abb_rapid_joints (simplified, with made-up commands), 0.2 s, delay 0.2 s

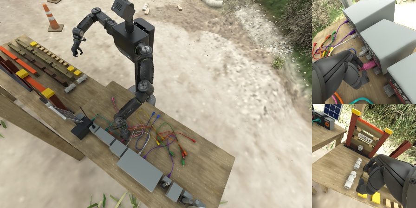R joints 106 106 -114 130 79 -46 27, 387 -350 171, -2 26 -97, 100 8 0, 15, tips 14 20 91, 14 59 92, 6 37 62, -8 34 56, -18 33 50. L joints 80 51 -111 59 64 -63 130, 590 508 33, 29 -10 -95, 18 -97 15, 0, tips 14 -32 89, 15 -49 91, 6 -37 58, -8 -34 51, -18 -33 46. Torso joints 751. Base. Camera 752 873 1182, -43 -31 -85, -69 72 9
T_ROB_R: MoveAbsJ [105.9,105.6,-114.2,129.7,79.3,-46.4,26.7], v10, fine, tool0;
T_ROB_R: g_MoveTo 15.3;
T_ROB_R: Set_thumb [13.6,20.1,90.7];
T_ROB_R: Set_index [14.2,59.0,91.6];
T_ROB_R: Set_middle [5.5,36.9,62.4];
T_ROB_R: Set_ring [-8.3,34.2,55.6];
T_ROB_R: Set_little [-17.5,33.1,50.1];
T_ROB_L: MoveAbsJ [80.3,50.7,-111.2,58.8,64.5,-63.1,130.4], v10, fine, tool0;
T_ROB_L: g_MoveTo 0.0;
T_ROB_L: Set_thumb [14.0,-31.6,88.5];
T_ROB_L: Set_index [15.3,-48.6,91.3];
T_ROB_L: Set_middle [5.6,-36.5,57.7];
T_ROB_L: Set_ring [-8.1,-34.2,51.1];
T_ROB_L: Set_little [-17.9,-33.3,45.7];
Set_torso [751.2];
Set_base [0.0,0.0,0.0];

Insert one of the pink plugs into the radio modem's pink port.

T_ROB_R: MoveAbsJ [105.8,105.8,-114.2,129.9,79.1,-46.3,26.7], v10, fine, tool0;
T_ROB_R: g_MoveTo 15.1;
T_ROB_R: Set_thumb [13.7,20.1,90.7];
T_ROB_R: Set_index [14.2,58.8,91.0];
T_ROB_R: Set_middle [5.6,36.9,62.3];
T_ROB_R: Set_ring [-8.4,34.1,54.8];
T_ROB_R: Set_little [-17.3,33.1,50.1];
T_ROB_L: MoveAbsJ [80.3,50.1,-111.1,57.6,65.1,-62.9,129.3], v30, fine, tool0;
T_ROB_L: g_MoveTo 12.8;
T_ROB_L: Set_thumb [14.2,-22.1,91.0];
T_ROB_L: Set_index [14.6,-57.8,91.3];
T_ROB_L: Set_middle [5.6,-36.6,62.7];
T_ROB_L: Set_ring [-8.1,-34.2,54.0];
T_ROB_L: Set_little [-17.1,-32.0,49.4];
Set_base [-0.1,0.0,0.0];
